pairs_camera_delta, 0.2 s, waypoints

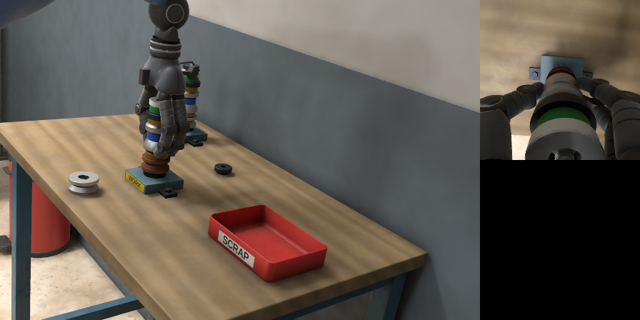R -169 -38 1195, -13 93 35, 61 35 -71, 45, tips 0 -34 177, 15 34 178, -15 34 178. Camera 497, 14 -93 -35

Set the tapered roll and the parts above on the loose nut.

position x=+1 y=-7 z=-2 rotation rx=+0.0 ry=+0.0 rz=-0.1 grip=-15 thumb thumb_x=+0 thumb_y=+21 thumb_z=-6 index index_x=+0 index_y=-17 index_z=-4 middle middle_x=+0 middle_y=-17 middle_z=-4
